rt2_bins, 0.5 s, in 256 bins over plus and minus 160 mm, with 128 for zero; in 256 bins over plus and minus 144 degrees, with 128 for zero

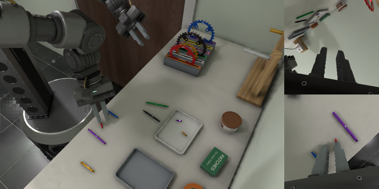R 414 -531 31, 12 -37 -92, -95 -30 0, 13. L 566 -290 141, 41 -90 -17, 69 18 70, 20. Camera 527 -906 594, 3 63 -78, 100 -8 -3

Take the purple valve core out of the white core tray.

0 221 119 153 128 126 157 199 128 128 128 128 128 128 208
